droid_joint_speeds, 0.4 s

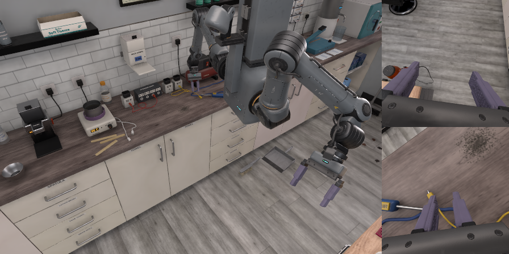R joints -5 122 -86 107 10 43 -162, 86 -577 66, 9 47 -88, 98 -18 0, 29. L joints 160 12 56 137 78 24 -67, 121 582 387, 62 27 -74, 26 -96 -14, 94. Torso joints 770. Base. Camera 601 893 1047, -23 -72 -65, -95 32 -2

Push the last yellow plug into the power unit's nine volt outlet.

[-0.88, 0.02, 0.32, -0.06, 0.46, 0.03, -0.35, 0.69, 0.00, -0.01, -0.01, -0.01, 0.00, 0.01, 0.01, 0.00, -0.005, 0.000, 0.000, 0.000]
